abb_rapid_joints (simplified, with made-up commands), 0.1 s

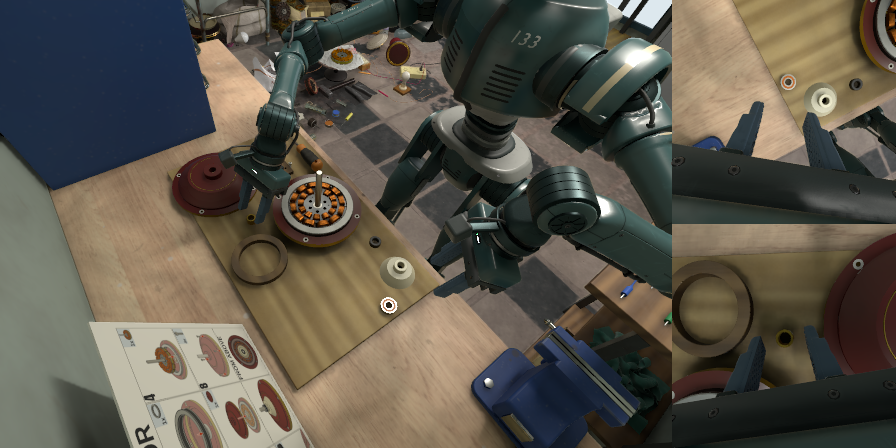R joints 66 26 -72 82 -128 73 41, 601 -97 45, 42 11 -90, 24 -97 -1, 44. L joints 61 65 -45 117 -96 92 7, 444 269 187, 26 -21 -94, -63 -78 0, 44. Torso joints 437. Base. Camera 750 355 667, -38 -43 -82, -82 57 8
T_ROB_R: MoveAbsJ [66.1,25.7,-72.2,82.1,-128.3,73.2,40.7], v10, fine, tool0;
T_ROB_R: g_MoveTo 43.5;
T_ROB_L: MoveAbsJ [61.2,64.8,-45.5,117.0,-95.6,92.0,7.4], v10, fine, tool0;
T_ROB_L: g_MoveTo 44.0;
Set_torso [437.4];
Set_base [0.0,0.0,0.0];

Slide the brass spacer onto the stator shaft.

T_ROB_R: MoveAbsJ [65.8,25.7,-72.4,81.8,-128.6,72.7,40.6], v20, fine, tool0;
Set_base [0.1,-0.1,0.0];
